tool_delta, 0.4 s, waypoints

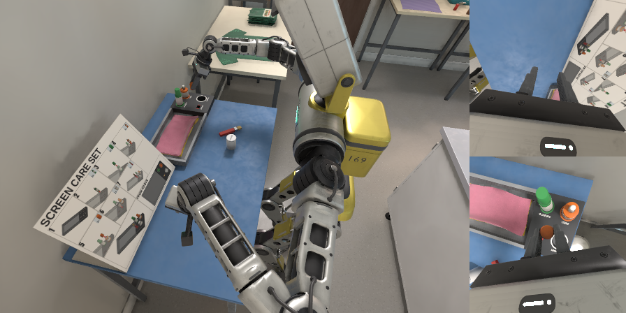R -196 709 1024, -45 88 -13, -27 1 96, 24. L -126 630 322, -24 93 26, -93 -30 21, 40. Base. Camera 839, 0 77 64, 100 0 0

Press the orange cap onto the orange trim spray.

R529554521479500537476 L500500500 B500500500
